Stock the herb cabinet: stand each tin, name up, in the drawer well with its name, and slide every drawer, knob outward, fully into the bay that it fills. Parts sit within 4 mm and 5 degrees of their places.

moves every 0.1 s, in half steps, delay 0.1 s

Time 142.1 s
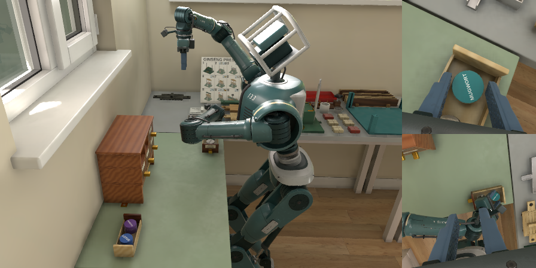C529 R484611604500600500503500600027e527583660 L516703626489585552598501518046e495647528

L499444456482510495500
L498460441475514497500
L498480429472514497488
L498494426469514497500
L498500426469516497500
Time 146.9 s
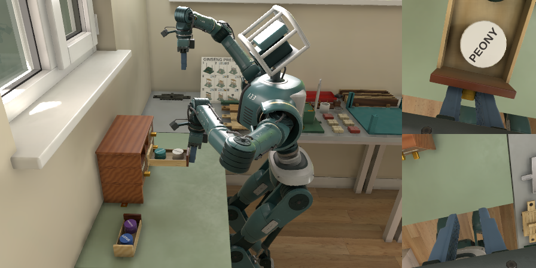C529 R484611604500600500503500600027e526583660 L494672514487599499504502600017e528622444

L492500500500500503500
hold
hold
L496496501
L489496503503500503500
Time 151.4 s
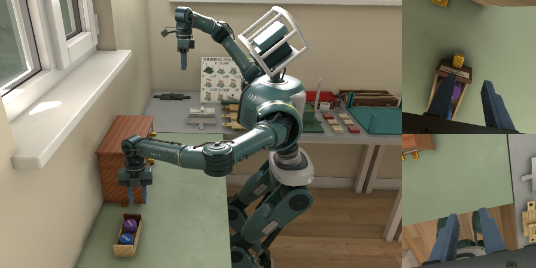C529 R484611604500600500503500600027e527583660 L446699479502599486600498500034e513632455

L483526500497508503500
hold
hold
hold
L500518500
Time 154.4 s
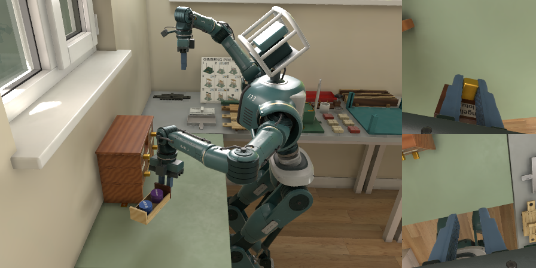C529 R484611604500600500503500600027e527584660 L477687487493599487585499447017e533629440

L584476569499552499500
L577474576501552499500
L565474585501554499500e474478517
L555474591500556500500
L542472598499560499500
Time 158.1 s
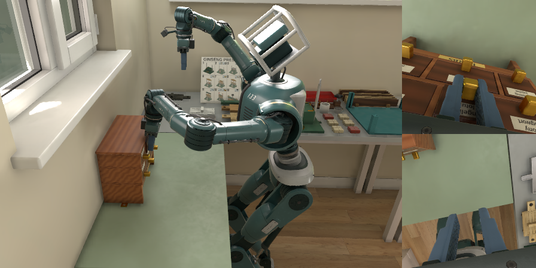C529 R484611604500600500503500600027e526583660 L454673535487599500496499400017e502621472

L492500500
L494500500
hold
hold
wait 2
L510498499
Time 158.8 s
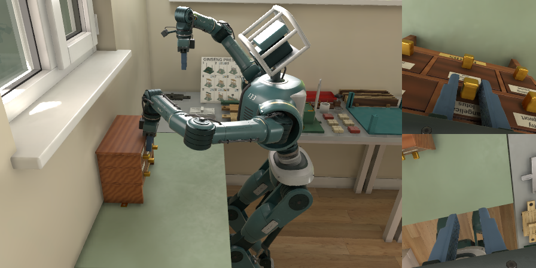C529 R485611604500600500503500600027e527583660 L453673535488599500496499400027e501622473

L528494498
L552486497499500499500e514482480
L569474497499500496500
L571460498500500492500
L561450497500500489523
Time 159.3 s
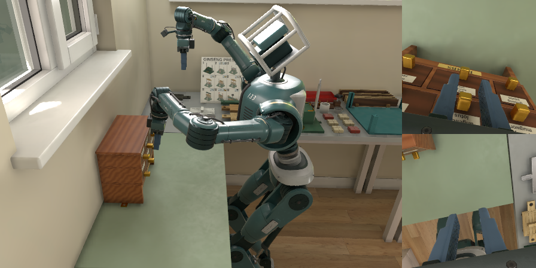C529 R485611604500600500503500600027e526583660 L466668535490599499496499400027e505618468

L545454498499500490500
L533468499499500493500
L517484500
hold
hold
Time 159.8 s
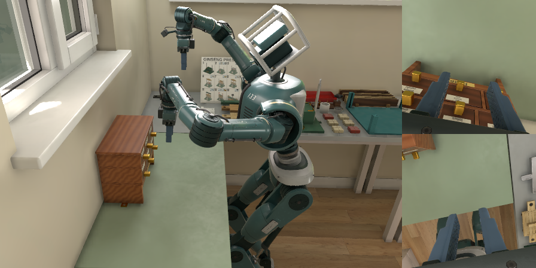C529 R484611604500600500503500600027e526583660 L473660535494600499496499400050e507615467

hold
hold
hold
L500500500
hold
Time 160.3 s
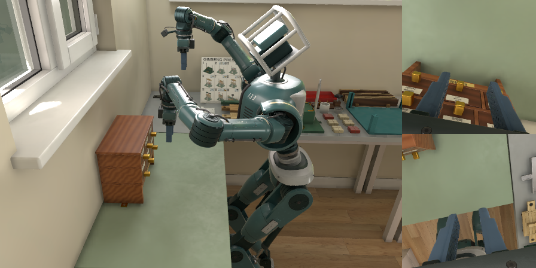C529 R484611604500600500503500600027e526583660 L473660535495600499496499400050e507615467

hold
hold
hold
hold
hold
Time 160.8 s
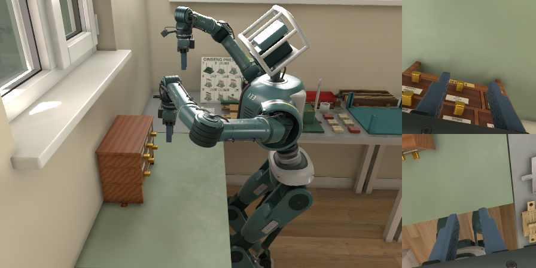C529 R484611604500600500503500600027e526583660 L473660535495600499496499400050e507615467

done
